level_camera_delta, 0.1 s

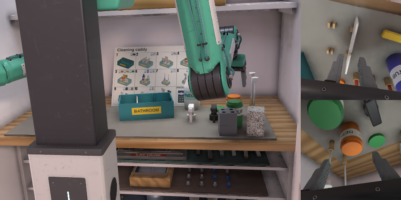R 303 325 1327, 21 90 37, -89 1 46, 80. L -303 374 1311, 3 98 20, -99 0 15, 28. Base. Camera 1287, -1 28 96, 100 5 0

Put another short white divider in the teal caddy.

R500500500 L501534508500500500500 B500500500
